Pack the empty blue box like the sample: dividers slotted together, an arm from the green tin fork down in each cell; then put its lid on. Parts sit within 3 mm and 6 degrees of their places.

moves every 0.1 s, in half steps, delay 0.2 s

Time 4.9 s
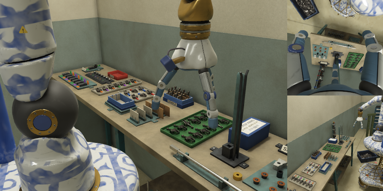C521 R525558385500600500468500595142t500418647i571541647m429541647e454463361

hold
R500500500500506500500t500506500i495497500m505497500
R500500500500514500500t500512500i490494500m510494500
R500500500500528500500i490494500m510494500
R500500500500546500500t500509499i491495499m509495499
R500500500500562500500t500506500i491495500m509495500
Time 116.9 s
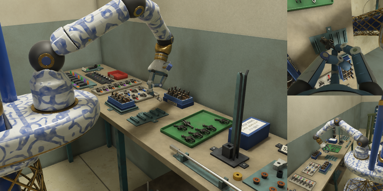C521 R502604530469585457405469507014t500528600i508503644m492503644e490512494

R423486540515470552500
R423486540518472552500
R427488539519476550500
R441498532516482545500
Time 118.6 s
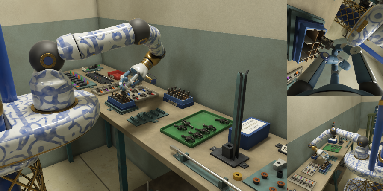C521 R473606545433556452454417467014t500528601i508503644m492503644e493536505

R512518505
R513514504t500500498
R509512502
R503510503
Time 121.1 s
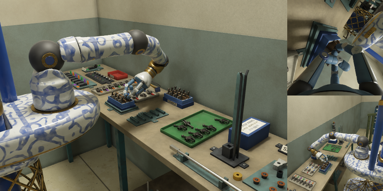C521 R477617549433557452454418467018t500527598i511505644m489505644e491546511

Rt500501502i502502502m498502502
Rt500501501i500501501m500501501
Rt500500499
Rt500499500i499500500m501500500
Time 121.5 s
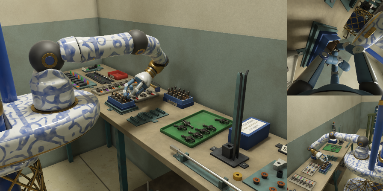C521 R477617549433557452454418467023t500527599i514507645m486507645e491546511

Ri499500501m501501501
Rt500499500
R501498501t500501501i500500501m499501501
R507486504504500493500m499500501
R513474506509500487500t500501502
R513460504512502478500t500501502
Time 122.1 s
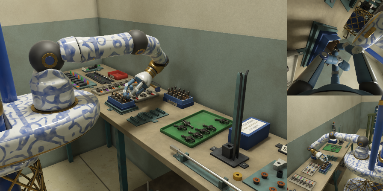C521 R478616549434558452452419466022t500527599i513507646m487508646e491545511

R513454495511504470500t500501502
R522462476504512460500t500501502e509410446
R534478460495520455500e503418449
R543492453488528454500
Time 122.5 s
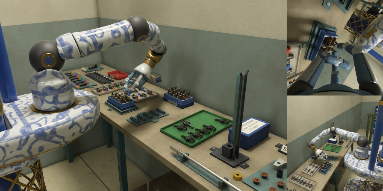C521 R482609548447574459435434464023t500528602i513507646m486508647e493528503

R546500447485534454500
R546502444485536454500
R546502444485536454500
R547502445488536454500
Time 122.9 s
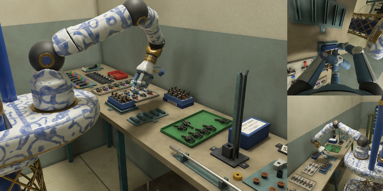C521 R492608537465586462410458487023t500529602i513507646m486508647e491513495

R547502445492536455500
R546502444496538453500
R546504444498538455500
R546504444501540455500
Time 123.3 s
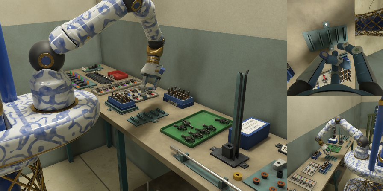C521 R502609526485592464402490516024t500529602i513507646m486508647e486502489

R546504444502540456500
R544502446505540456500
R544502446508540456500
R544506446511538458500
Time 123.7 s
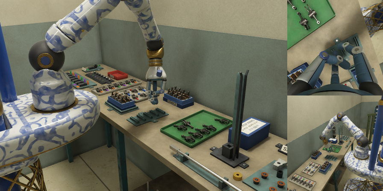C521 R513611514505594467412520544023t500529602i513507646m486508647e480493486

R543510447511536461500e481482494
R536524454509528470500
R528538466506518481500
R520540478
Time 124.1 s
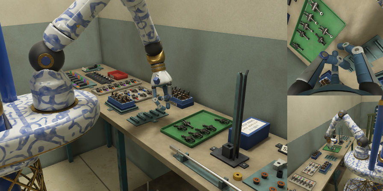C521 R523613503523593471435537566023t500529602i513507646m486508647e477489485

R512532487
hold
R501504499
hold
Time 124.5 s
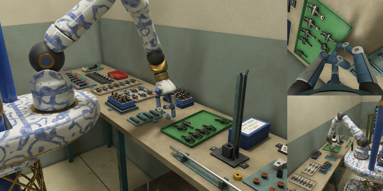C521 R526620500525593471438538569023t500529602i513507646m486508647e480493487

hold
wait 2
R505510491501500499500
R513522482
R517528478
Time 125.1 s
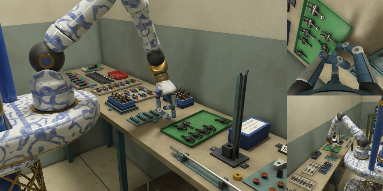C521 R526620500525592471438538569024t500529602i513507646m486508647e480493487

R516530479
R511528485
R505522494
R501512499
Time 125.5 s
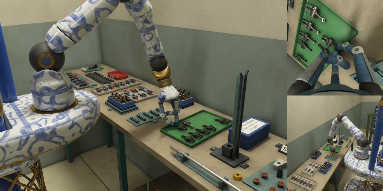C521 R529626495525593472438538569023t500529602i513507646m486508647e484498487

Ri501502501m499503501
Ri502504502m499506502
Ri503506504m498509503
Rt500500499i492498499m510501499
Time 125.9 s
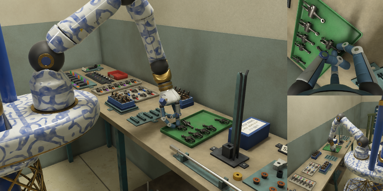C521 R530628495526593472438538569021t500529603i512506645m487505646e484498487

Rt500499498i484493490m517494490
Ri486493490m515493490
Ri489497492m510497493
R500500500i489501494m510500495
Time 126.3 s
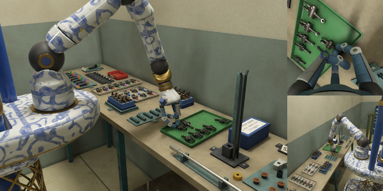C521 R530628495526593472438538569014t500528601i509503644m492503644e485499487

Rt500500501i489502496m510501496
hold
Rt500501502
Ri489500495
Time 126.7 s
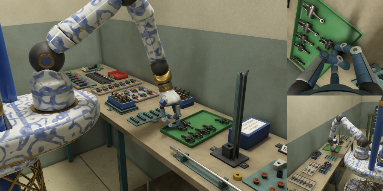C521 R530629495526592472438538569014t500528601i508503643m492502643e485499487

Rt500500498m510499495
hold
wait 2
R500482500
R499462501499500501500
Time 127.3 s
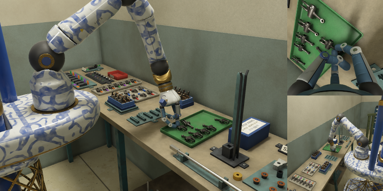C521 R530629495526592472438538569014t500528600i508503643m492503643e485499487

R494440503499498504500
R489432512498492509500
R472438528493480523500
R454454547489470536500
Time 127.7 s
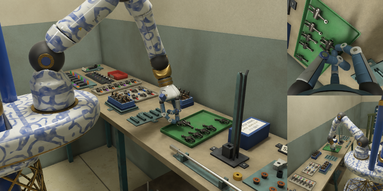C521 R529620496524593472437537568014t500528600i508503643m492503644e480492483

R443470559488462546500
R439480564491460549500
R436484564492460550500
R438486562495460550500e530538509
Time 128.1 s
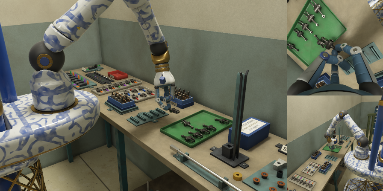C521 R518611505507594468415522548014t500528600i508503643m492503644e481492482

R438486562499460551500
R438486562504460552500
R436486564507462552500
R438486562509464552500
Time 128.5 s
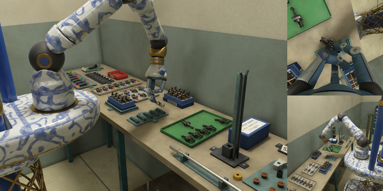C521 R504607518483592464403490520014t500528600i508503643m492503644e486500485

R439486561512464552500
R439486561515466552500
R438486562519468553500
R438486559522470550500
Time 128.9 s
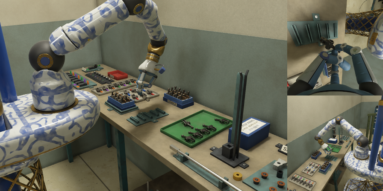C521 R490604531460583462412454492014t500528600i508503643m492503644e491511491

R438486559525472550500
R439488558525474550500
R450498549522480544500
R461512537514486538500
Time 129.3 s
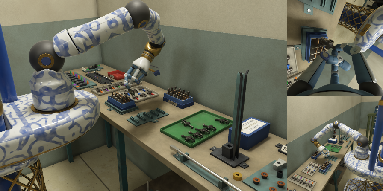C521 R476600544439570463439429465014t500528600i508503643m492503644e494524497

R478524521505492527500
R492530509498498514500
R500520500497500506500
R500508497
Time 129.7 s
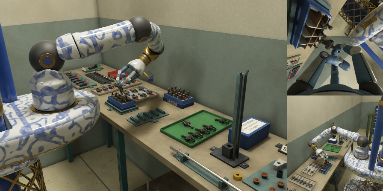C521 R468603551427557462461420454014t500528600i508503643m492503644e494536503

hold
R500500500
hold
hold
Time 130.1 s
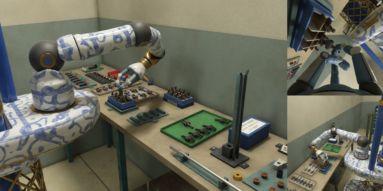C521 R468605551426556461463419455014t500528600i508503643m492503644e494537503

hold
R501504501501500501500t500499500i493500497m506499497
R500510503504502504500
R502518504t500500499
R504522504
R509520508
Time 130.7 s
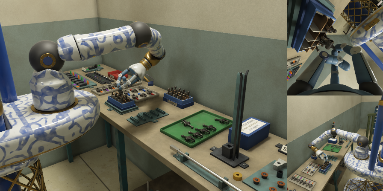C521 R468606551425555463464419454014t500527600i508503644m491503644e494539503

R513512509t500499500i496500498m504500498
R510510507
R507508501
R503510497
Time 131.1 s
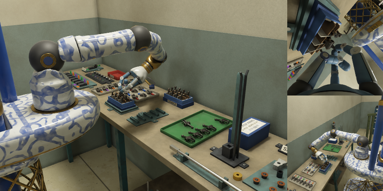C521 R471610553425555463464419454014t500527599i509503644m491503644e493543506

R503510497t500500499
R501510501493500493500
R499510507484500488500
R498512509478500485500
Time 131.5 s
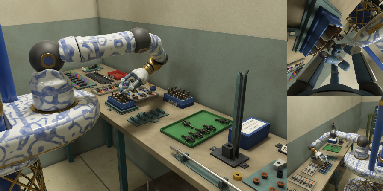C521 R471612553425555463463419454014t500527598i509503644m491503644e493544507

R498512509480500487500t500501501
R500512506487500491500
R505510507
R509510505
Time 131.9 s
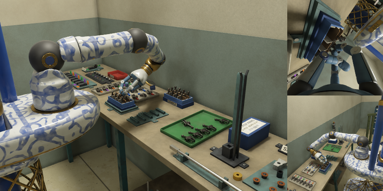C521 R471615554431556455455417466014t500527599i509503644m491503644e489545513

R507508504
R503506503
hold
hold
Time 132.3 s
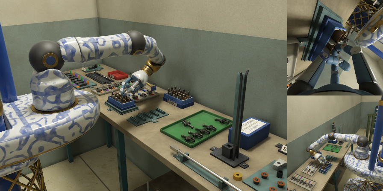C521 R472617555431556455455417467015t500528599i509503644m491503644e488548515

hold
hold
hold
Ri502501500m498501500
Rt500499500
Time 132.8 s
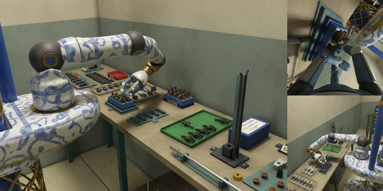C521 R472617555431556455455417466015t500528599i509503644m491503644e488548515

hold
Ri502501500m498502500
Ri502501500
Rt500500499i502501500m498501500
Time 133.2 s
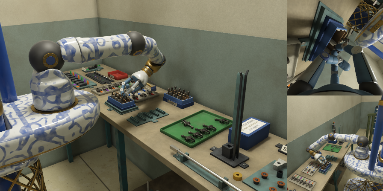C521 R472617555431556455455417466017t500527599i511504644m489504644e488548515

Ri502502500m498502500
Ri502502501m498502501
Ri500502501m500501501
Rt500501501i499500501m501500501
